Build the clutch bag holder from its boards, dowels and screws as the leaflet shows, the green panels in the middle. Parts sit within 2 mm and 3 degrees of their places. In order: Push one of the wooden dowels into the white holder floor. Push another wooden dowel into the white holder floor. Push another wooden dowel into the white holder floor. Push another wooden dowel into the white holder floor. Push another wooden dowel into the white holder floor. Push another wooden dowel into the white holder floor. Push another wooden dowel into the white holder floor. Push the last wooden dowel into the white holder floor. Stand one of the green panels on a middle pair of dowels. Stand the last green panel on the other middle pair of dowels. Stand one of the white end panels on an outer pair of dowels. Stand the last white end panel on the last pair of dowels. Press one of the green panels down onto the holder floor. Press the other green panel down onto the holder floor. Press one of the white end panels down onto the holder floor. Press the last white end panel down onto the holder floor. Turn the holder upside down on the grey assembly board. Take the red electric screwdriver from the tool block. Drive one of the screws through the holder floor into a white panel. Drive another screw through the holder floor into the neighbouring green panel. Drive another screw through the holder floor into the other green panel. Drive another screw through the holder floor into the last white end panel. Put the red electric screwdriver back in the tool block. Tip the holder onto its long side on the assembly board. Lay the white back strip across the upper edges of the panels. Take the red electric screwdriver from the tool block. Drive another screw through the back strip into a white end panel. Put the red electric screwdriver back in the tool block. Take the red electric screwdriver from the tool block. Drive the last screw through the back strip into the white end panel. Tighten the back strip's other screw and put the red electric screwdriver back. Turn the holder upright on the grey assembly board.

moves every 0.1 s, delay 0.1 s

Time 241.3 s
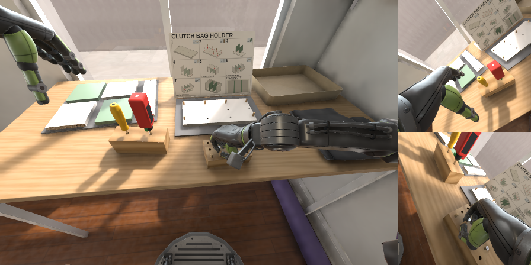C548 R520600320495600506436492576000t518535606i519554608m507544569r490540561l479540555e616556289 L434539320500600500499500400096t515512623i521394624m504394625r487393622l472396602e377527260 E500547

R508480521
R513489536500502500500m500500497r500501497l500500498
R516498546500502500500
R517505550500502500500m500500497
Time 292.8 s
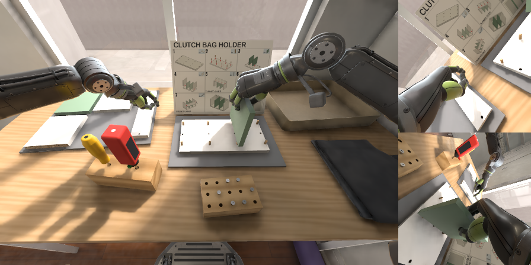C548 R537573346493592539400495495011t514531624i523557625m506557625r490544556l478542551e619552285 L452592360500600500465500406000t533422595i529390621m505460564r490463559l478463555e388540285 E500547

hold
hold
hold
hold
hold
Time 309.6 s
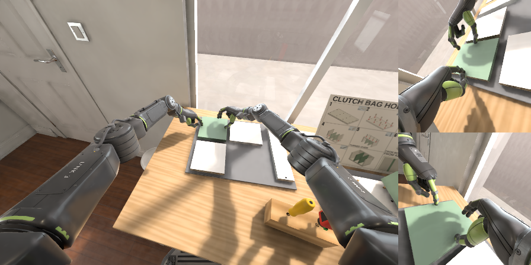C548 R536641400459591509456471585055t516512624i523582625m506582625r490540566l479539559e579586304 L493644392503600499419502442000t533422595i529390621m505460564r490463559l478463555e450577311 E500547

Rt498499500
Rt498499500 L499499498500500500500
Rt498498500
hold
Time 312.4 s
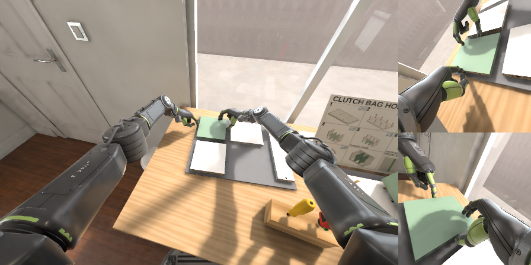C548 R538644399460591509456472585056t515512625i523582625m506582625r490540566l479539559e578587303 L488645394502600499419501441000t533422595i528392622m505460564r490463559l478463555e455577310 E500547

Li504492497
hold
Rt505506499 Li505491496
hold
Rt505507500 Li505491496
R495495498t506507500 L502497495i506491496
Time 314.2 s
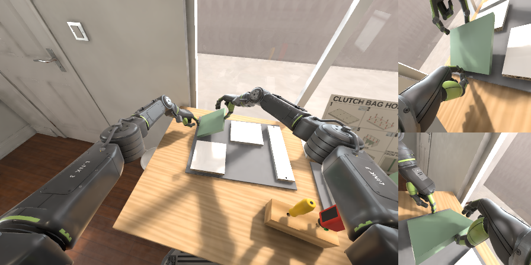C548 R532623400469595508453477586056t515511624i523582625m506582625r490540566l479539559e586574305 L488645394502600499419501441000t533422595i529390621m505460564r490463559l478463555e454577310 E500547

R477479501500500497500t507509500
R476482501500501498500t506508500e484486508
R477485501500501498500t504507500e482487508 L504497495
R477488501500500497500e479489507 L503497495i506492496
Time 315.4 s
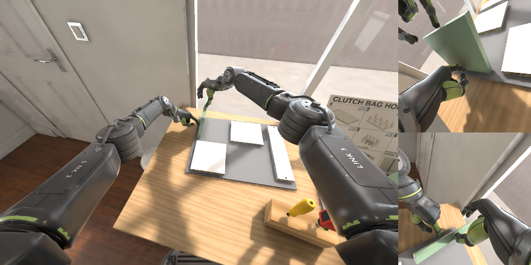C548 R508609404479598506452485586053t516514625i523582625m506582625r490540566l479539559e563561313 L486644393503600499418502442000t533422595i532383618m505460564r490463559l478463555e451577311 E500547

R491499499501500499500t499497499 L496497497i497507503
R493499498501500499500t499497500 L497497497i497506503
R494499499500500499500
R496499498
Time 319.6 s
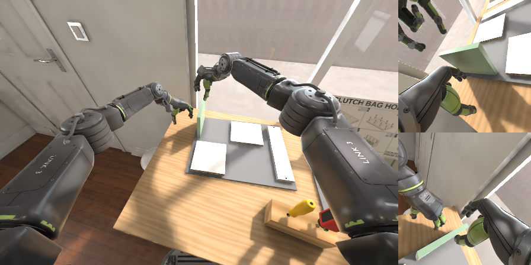C548 R508595401484599505453488588056t515511625i523582625m506582625r490540566l479539559e569551312 L483624395501600507413505450071t515495625i524410626m506409626r490460566l478461560e435567311 E500547

R535480464498504496500 L511451504511513503500t500488500i500510500m500512500
R537487460498504496500e551483482 L513456504512513503500t500489500i500511500m500511500
R537494457498504497500e548485479 L514462503511513502500t500493499i500504499m500504499r500500499l500500499
R535498456498503497500e544489477 L514468502510513502500t500501500i500503500m500503500r499500500l501500500
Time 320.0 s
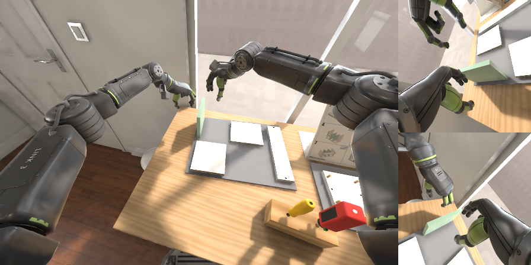C548 R523588384489599504459492591056t515511625i523582625m506582625r490540566l479539559e592542304 L487604398500597524405508470045t515483624i524423625m506422625r490460566l478461560e433559312 E500547

R533502455498503497500e540494476 L516472501510512503500t500494499i500505499m500505499r500500499l501500500
R531507455498503497500e537499475 L517478500510512503500t502477495i499514498m500513497r500500498l500500498
R530511455498502497500e534501474 L518482499510512502500t500496500i500502500m500502500r500500501l500501500
R529514455498502497500 L518487497510511502500t499507501i500495501m500496501r500500501l500500501
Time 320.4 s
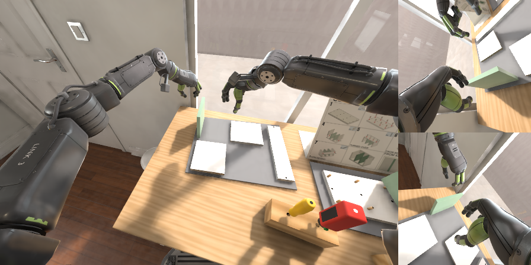C548 R538591365494600503462495593056t515511625i523582625m506582625r490540566l479539559e610540292 L495594399502592538401507489023t516469622i523432624m506431624r490460565l479461558e437555313 E500547

R527518455498502497500 L518492496510511502500
R524524456498502497500 L518498496510511502500i500497500
R521530459498502497500 L518505495509510502500
R517535464 L516512494508510502500
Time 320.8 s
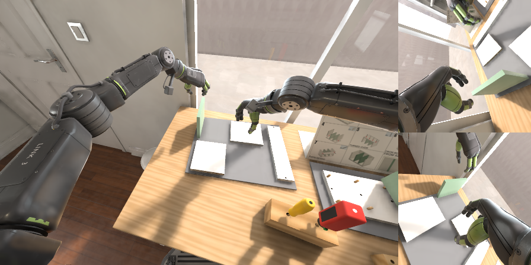C548 R549602347498600501466498594056t515511625i523582625m506582625r490540566l479539559e622545280 L503593399506586551400504506041t515481624i524425625m506425625r490460566l479461560e439556314 E500547

R513540472499501498500 L513519495507509502500
R508538481e505513493 L508522495506507502500
R503529489 L503518497504504501500
R500518495 L500512498502502500500
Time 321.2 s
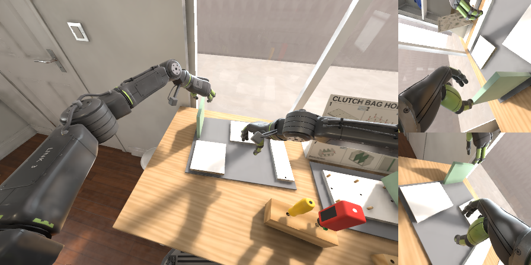C548 R553618338499600500466499594056t515511625i523582625m506582625r490540566l479539559e625551275 L508602398510581557401500517042t515481624i524425625m506425625r490460566l479461560e440562313 E500547

R499508498 L499504498501501500500
L499500498
hold
hold
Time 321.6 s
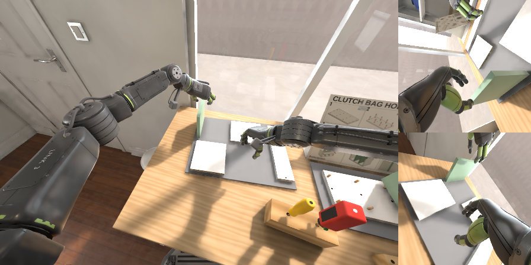C548 R553620338499600500466499594056t515511625i523582625m506582625r490540566l479539559e625552275 L508603398510581558402500518042t515481624i524425625m506425625r490460566l479461560e440563313 E500547

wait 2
R498498501 L498499499
hold
R498499500 L498499499
hold
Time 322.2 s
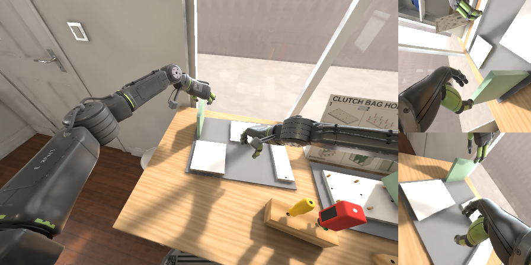C548 R553620338499600500466499594056t515511625i523582625m506582625r490540566l479539559e625552275 L508603398510581558402500518042t515481624i524425625m506425625r490460566l479461560e440563313 E500547

R499499499 L499499499
hold
L498503498
L496511497
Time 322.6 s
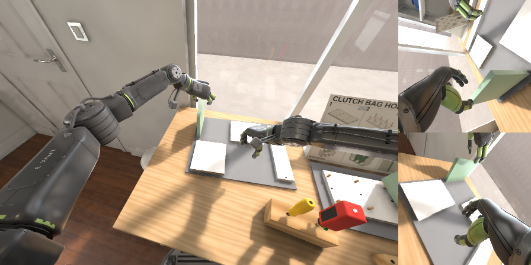C548 R553620338499600500466499594056t515511625i523582625m506582625r490540566l479539559e625552275 L508604398510581558402500518042t515481624i524425625m506425625r490460566l479461560e440563313 E500547

L495519497
L496523498
L497523498e504510499
L499520498
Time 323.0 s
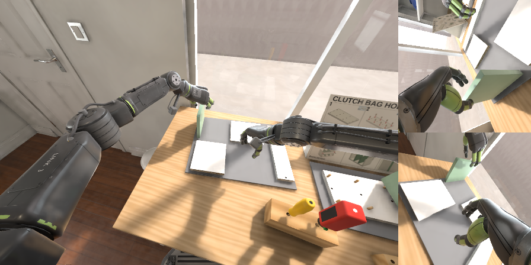C548 R553620338499600500466499594056t515511625i523582625m506582625r490540566l479539559e625552275 L506611398510581558402500517042t515481624i524425625m506425625r490460566l479461560e440567313 E500547

L499514498
L500506498
L499501498
L499499498
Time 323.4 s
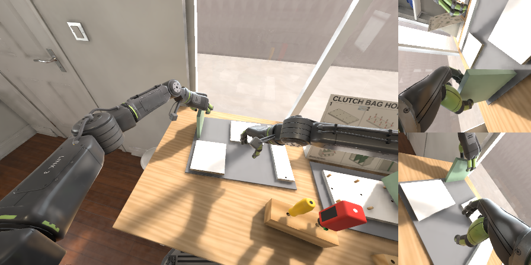C548 R553620338499600500466499594056t515511625i523582625m506582625r490540566l479539559e625552275 L506618398510581558402500517042t515481624i524425625m506425625r490460566l479461560e441570312 E500547

Lt500494500i500504500m500505500
hold
Li500504500m500505500
Lt500496500i500504500m500505500
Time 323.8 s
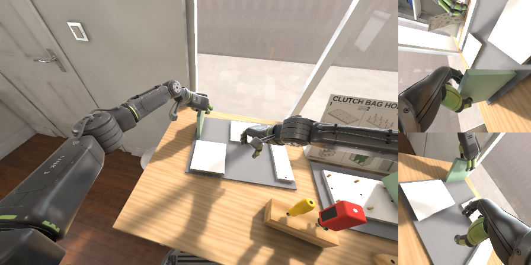C548 R553620338499600500466499594056t515511625i523582625m506582625r490540566l479539559e625552275 L506618398510581558402500517032t515476624i523429625m506430625r490460566l479461560e441570312 E500547

Lt500496500i500504500m500505500
Li500504500m500505500
Lt500496500i500504500m500505500
Lt500496500i500504500m500505500
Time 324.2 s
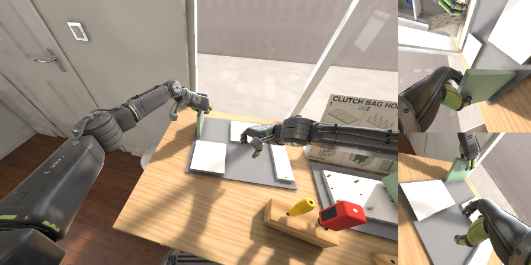C548 R553620338499600500466499594056t515511625i523582625m506582625r490540566l479539559e625552275 L506618398510581558402500517023t515472624i524433625m506435625r490460566l479461560e441570312 E500547

Lt500496500i500504500m500505500
Lt500496500i500504500m500505500
Lt500496500i500504500m500505500
Lt500501500i500505500m500499500
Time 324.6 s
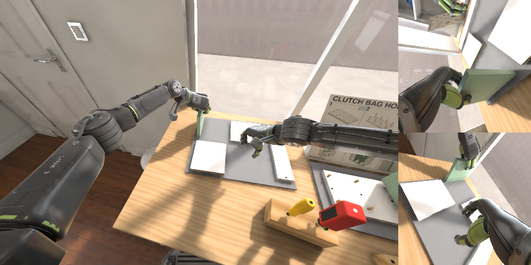C548 R553620338499600500466499594056t515511625i523582625m506582625r490540566l479539559e625552275 L506618398510581558402500517014t515469625i524439625m507441626r490460566l479461560e441570312 E500547

Li500505500m500499499
Li500505500
Lt501492498i500501499m500504499l500500499
Lt501485496i499502498m499507498r500500497l500500497
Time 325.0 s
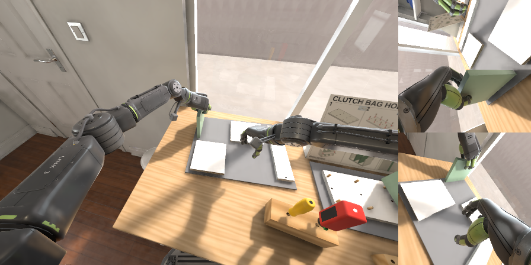C548 R553620338499600500466499594056t515511625i523582625m506582625r490540566l479539559e625552275 L506618398510581558402500517015t515471625i524443626m506440625r490460566l479461560e441570312 E500547

Lt502480494i499506497m499508497l501500497
Lt501483495r500500497
L499494498i499507498m500508497r500500497l501499497
L499485499
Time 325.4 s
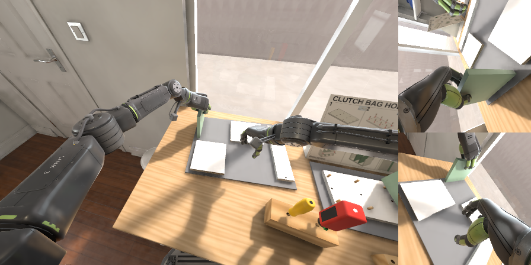C548 R553620338499600500466500594056t515511625i523582625m506582625r490540566l479539559e625552275 L506618397510581558402500517011t515467624i524441625m506441625r490460562l479461556e441570312 E500547

L499474499r500500497l500500498
R499497499 L499468498500499500500t501485495i498508497m499509496r500499497l500500498
R499491499 L502466492500498500500
R499480498 L507467482501496500500r500499498l500499498e483480500
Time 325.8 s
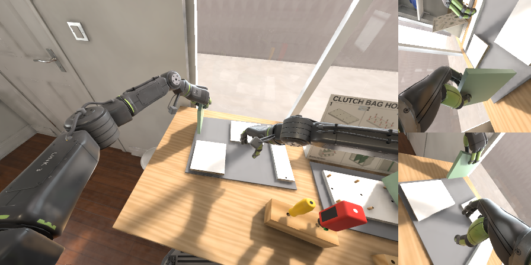C548 R553618338499600500467500594056t515511625i523582625m506582625r490540566l479539559e625552275 L507606396509581558401500516011t515467624i524441625m506442625r490459559l479460553e437564313 E500547

R499469498 L512470472501495500500e480476499
R499460499 L516474464500494499500m500508496r500499498e481472498
R499459499 L516479462500494499500l500499499
R499465499 L513484467500494499500
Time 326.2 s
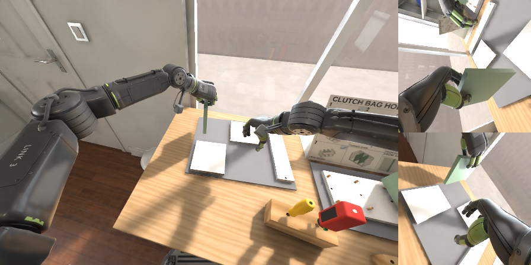C548 R553606338499600501467499594056t515511625i523582625m506582625r490540566l479539559e626547273 L512597385505581559400500509011t515468624i523441625m506442625r490458557l478459552e430555312 E500547

R499476499 L509489478499495499500r499499499
R499489499 L504495489
R499497500
hold
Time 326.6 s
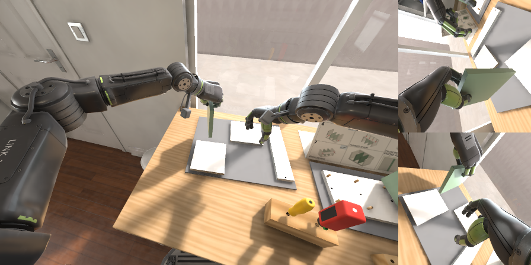C548 R553597338499600500467499594056t515511625i523582625m506582625r490540566l479539559e626544273 L516593377502581558400500503011t515468624i523441625m507442625r490458556l478458551e427549312 E500547

hold
B499498497
L499498498 B495491488
B488481475
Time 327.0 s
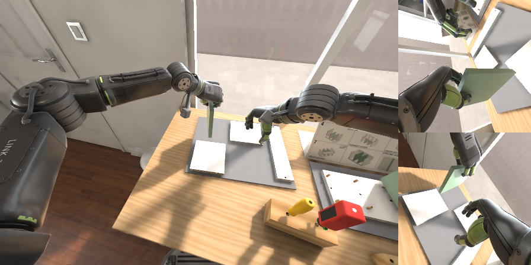C548 R553597338500600500466500594056t515511625i523582625m506582625r490540566l479539559e628544272 L516594377502581558400501503011t515468624i523441625m507442625r490458556l478458551e429549311 E500547

R503499497500500500500 B481471461
L507496495501500501500 B474462449
R505498496 B469455439
B466451432
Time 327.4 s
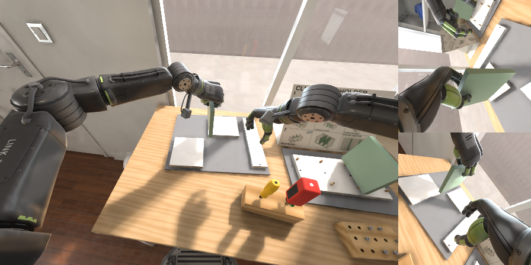C548 R554597337500600500467500594056t515511625i523582625m506582625r490540566l479539559e627544271 L516593376502581558400500503011t515468624i523441625m507442625r490458556l478458551e428548310 E500547

B464449429
B464449429
B465451431
R497499499 Lt499485495i499507498m499508496r500499500 B468454435
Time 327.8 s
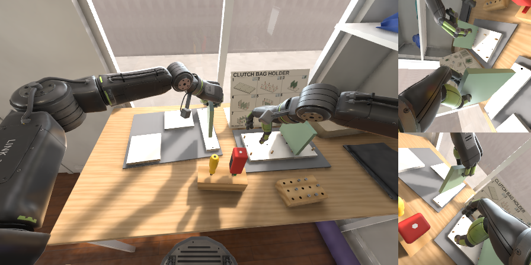C548 R552597338499600500466500594056t515511625i523582625m506582625r490540566l479539559e621544277 L515593377502581559400500503011t515468624i523441625m507442625r490458556l478458551e422548311 E500547

B472459444
L497499499 B478467455
B484476467
B491486480
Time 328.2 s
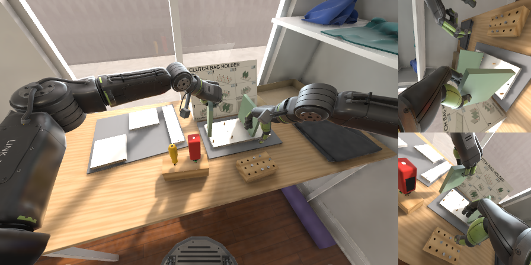C548 R552597339499600500466500594056t515511625i523582625m506582625r490540566l479539559e621544277 L514593378501581559400499503011t515468624i524441625m506442625r490457556l478458551e423549312 E500547

hold
hold
hold
hold
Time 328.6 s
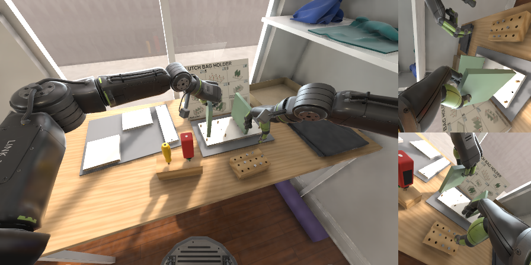C548 R552597339500600500466500594056t515511625i523582625m506582625r490540566l479539559e625544274 L515594378502581558400500503011t515468624i524441625m506442625r490457556l478458551e427549311 E500547

hold
hold
hold
hold
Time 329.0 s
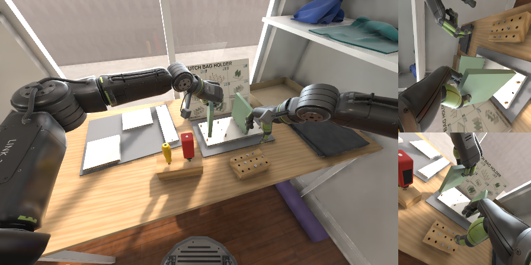C548 R553597338500600500466500594056t515511625i523582625m506582625r490540566l479539559e626544273 L516593377502581559400500503011t515468624i524441625m506442625r490457556l478458551e427549312 E500547

hold
hold
L507501501500496500500
L516506505500493500500
